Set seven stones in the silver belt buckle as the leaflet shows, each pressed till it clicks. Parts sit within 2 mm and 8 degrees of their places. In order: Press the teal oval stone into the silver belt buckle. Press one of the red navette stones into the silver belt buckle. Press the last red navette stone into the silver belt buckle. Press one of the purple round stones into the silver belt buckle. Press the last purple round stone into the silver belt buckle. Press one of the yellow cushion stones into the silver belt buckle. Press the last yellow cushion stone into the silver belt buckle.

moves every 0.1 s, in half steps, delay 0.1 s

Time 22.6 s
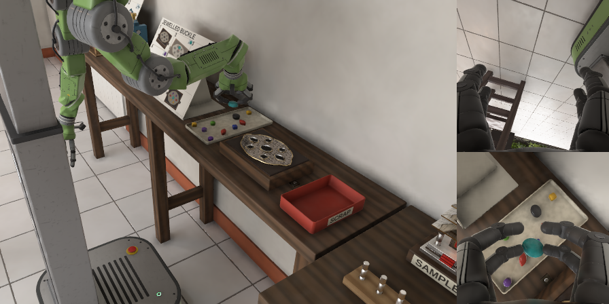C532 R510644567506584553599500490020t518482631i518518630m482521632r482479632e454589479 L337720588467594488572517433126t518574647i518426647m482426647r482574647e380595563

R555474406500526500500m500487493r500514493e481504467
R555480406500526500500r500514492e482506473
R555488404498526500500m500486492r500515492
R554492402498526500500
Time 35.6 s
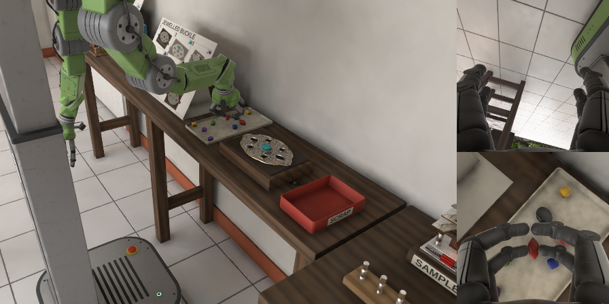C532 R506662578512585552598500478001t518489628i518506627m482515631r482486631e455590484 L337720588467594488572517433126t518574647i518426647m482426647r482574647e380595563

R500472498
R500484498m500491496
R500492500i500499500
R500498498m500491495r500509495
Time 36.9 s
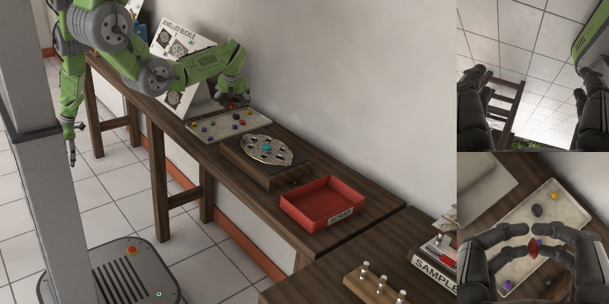C532 R509647567504584554600499495002t518488628i518506627m482515631r482486631e453589478 L337720588467594488572517433126t518574647i518426647m482426647r482574647e380596563

R532476413498460502500i500499499r500509495e518492490
R532484411498460500500e525494494
R532490413498460500500i500499500
R533496415500460500500
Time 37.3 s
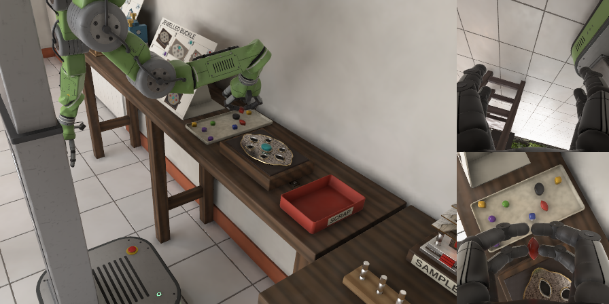C532 R515643549488584553597499523001t518488628i518506626m482515631r482486631e456588476 L337720588467594488572517433126t518574647i518426647m482426647r482574647e380595563

R533498417500460500500
R529514424498462500500
R525536437498468500500
R515548458498478500500
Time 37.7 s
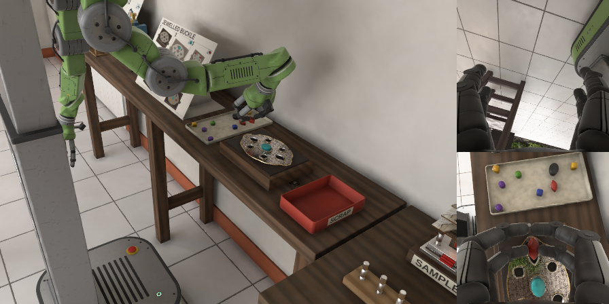C532 R521644533474584548588499548001t518488628i518505627m482515631r482486631e464587475 L337720588467594488572517433126t518574647i518426647m482426647r482574647e380595563

R507542478498488500500i500501500
R502526491r500508496
R500510498
hold
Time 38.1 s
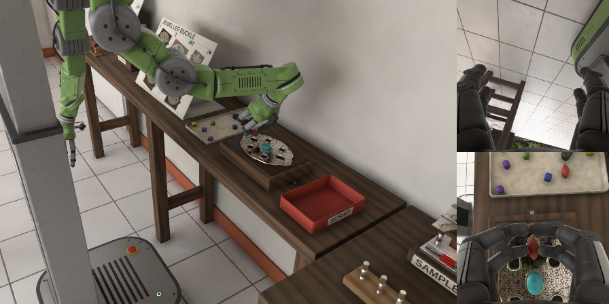C532 R523652529470584545584500555002t518488628i518506627m482515631r482486631e469587476 L337720588467594488572517433126t518574647i518426647m482426647r482574647e380595563

Rr500509495
Ri500499500
hold
R500502498
R500510498
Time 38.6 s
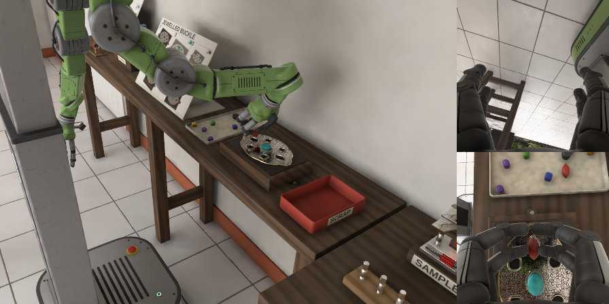C532 R522652529471584545584500555001t518488628i518506627m482515631r482486631e469587476 L337720588467594488572517433126t518574647i518426647m482426647r482574647e380595563

R500516498500498500500
R500516500
R500514500i500501500
R498512498r500508496
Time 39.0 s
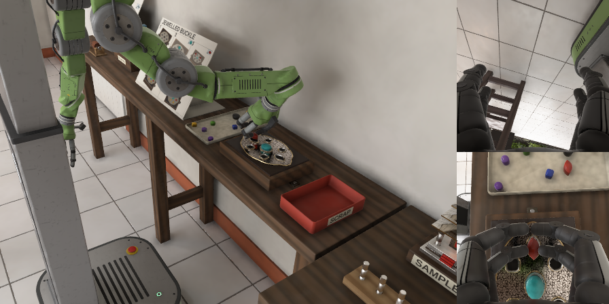C532 R523655529470584545583500556001t518488628i518505627m482515631r482486631e470587476 L337720588467594488572517433126t518574647i518426647m482426647r482574647e380595563

R498510498
R500510498
R500512498r500509495
R498518498i500499500
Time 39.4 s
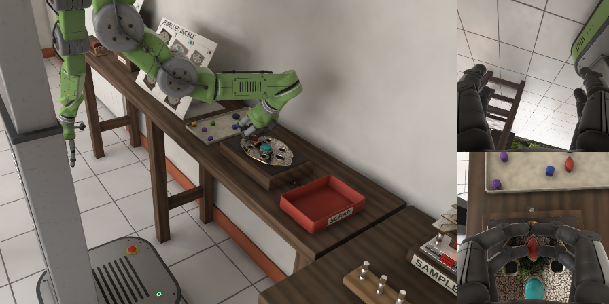C532 R523657529470584545583500556002t518488628i518506627m482515630r482485631e470588476 L337720588467594488572517433126t518574647i518426647m482426647r482574647e380595563

R498526498
R496532499m500492497
R498532498
hold
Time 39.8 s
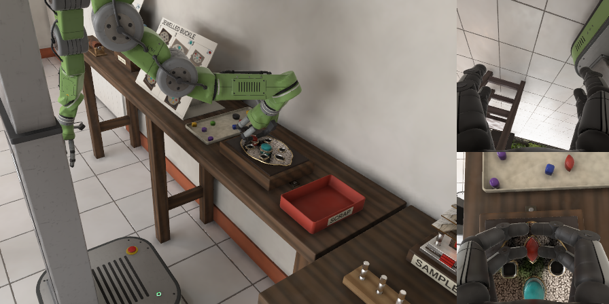C532 R523658530471585545583499555001t518488628i518506627m482514628r482483628e471588477 L337720588467594488572517433126t518574647i518426647m482426647r482574647e379595563

R497530495r500511499
R497530495501498504500
hold
hold
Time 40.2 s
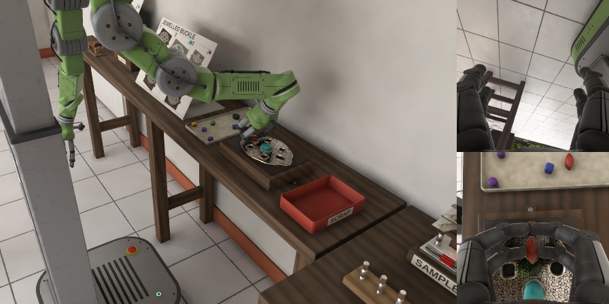C532 R523659530472585544583499555001t518488628i518505627m482514627r482483627e471588477 L337721588467594488572517433126t518574647i518426647m482426647r482574647e379595563

R497522495i500502500m500494500r500510500
R497514495t500496502i500507502m500499502r500505502
R497506495t500492503i500513504m500505503r500498503
R497498497t500491502i500514503m500507502r500495502
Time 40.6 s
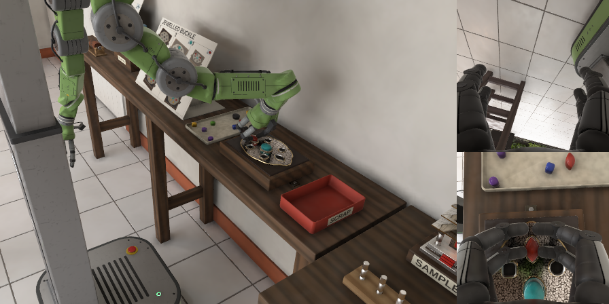C532 R523658530472586543583499555007t518486629i518509628m482514628r482484628e471588477 L337721588467594488572517433126t518574647i518426647m482426647r482574647e380595563

R497490497m500508503r500494503
R498478498m500508502r500494502
R497460503502502502500m500503501r500498501
R492448512502506500500
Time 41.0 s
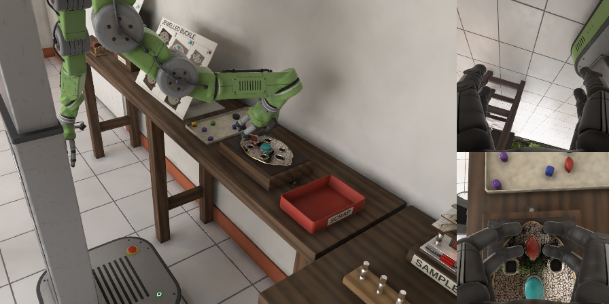C532 R523655529471585544583500555026t518479630i518521630m482522631r482478631e470588476 L338720588467594488572517433126t518574647i518426647m482426647r482574647e380596563

R488446539502514500500m500499500r500501500
R484450569500524502500
R485468589500528502500
R484488598502526502500
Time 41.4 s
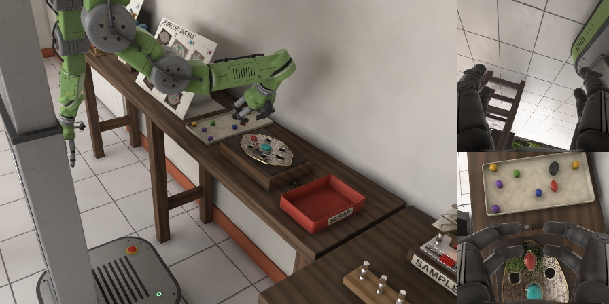C532 R520645540476585548590500545027t518479630i518521630m482522631r482479631e466586477 L337720588467594488572517433126t518574647i518426647m482426647r482574647e380595563

R487512599502520500500
R488530597502516500500
R490542594502512500500
R492548588502508500500
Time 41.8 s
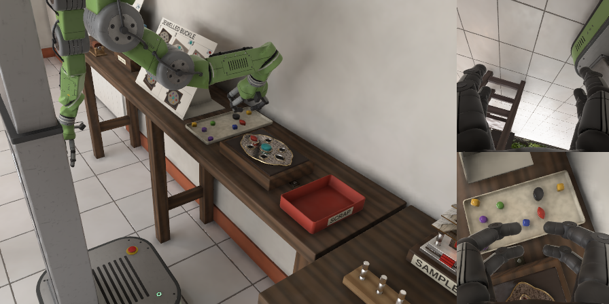C532 R518648561482584551595501532027t518479630i518521630m482522631r482479631e466586483 L337720588467594488572517433126t518574647i518426647m482426647r482574647e380595563

R494550577
R496546564504502499500
R497534542
R498524521
